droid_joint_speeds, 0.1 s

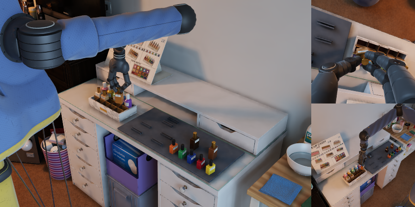R joints 88 23 -106 101 -70 -5 73, 708 -2 187, 0 7 -100, -8 99 7, 3, tips 0 -14 176, 15 13 178, -15 9 177. Torso joints 830. Base. Camera -639 -1132 1136, 71 48 -51, 55 -83 -1

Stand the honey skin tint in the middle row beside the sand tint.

[-0.13, -0.37, 0.11, -0.38, -0.06, -0.07, 0.63, 1.00, 0.000, 0.000, 0.000, 0.000, 0.000, 0.000, 0.000, 0.000, 0.000, 0.002, 0.000, 0.000, 0.00]
